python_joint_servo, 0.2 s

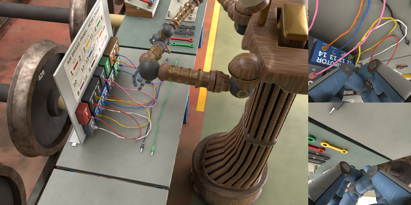R joints 64 91 -116 118 43 -78 70, 666 -465 149, 38 -43 -82, 91 4 41, 0, tips 0 28 135, -29 2 100, 0 27 179, -27 0 179. L joints 7 98 -116 100 72 -92 101, 674 4 194, 37 43 -82, -91 1 -41, 0, tips 0 -28 134, -29 -2 100, 0 -27 179, -27 0 179. Torso joints 439. Base. Camera 221 1337 1705, 17 -62 -77, -98 -22 -4
right.servo_j([1.126, 1.587, -2.026, 2.056, 0.751, -1.368, 1.219])
right.gripper.move(0.000)
right.move_thumb(0.000, 0.028, 0.135)
right.move_index(-0.029, 0.002, 0.100)
right.move_middle(0.000, 0.027, 0.179)
right.move_ring(-0.027, 0.000, 0.179)
left.servo_j([0.118, 1.709, -2.017, 1.749, 1.257, -1.597, 1.758])
left.gripper.move(0.000)
left.move_thumb(0.000, -0.028, 0.134)
left.move_index(-0.029, -0.002, 0.100)
left.move_middle(0.000, -0.027, 0.179)
left.move_ring(-0.027, 0.000, 0.179)
torso.move(0.439)
base.move(0.000, 0.000, 0.000)

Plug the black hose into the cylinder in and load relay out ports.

right.servo_j([1.093, 1.559, -2.017, 2.033, 0.782, -1.453, 1.303])
right.move_thumb(0.000, 0.034, 0.121)
right.move_index(-0.025, 0.000, 0.114)
right.move_ring(-0.026, -0.001, 0.180)
left.servo_j([0.184, 1.695, -2.034, 1.795, 1.269, -1.619, 1.849])
left.move_thumb(0.000, -0.034, 0.122)
left.move_index(-0.025, 0.000, 0.113)
left.move_middle(0.001, -0.028, 0.178)
torso.move(0.438)
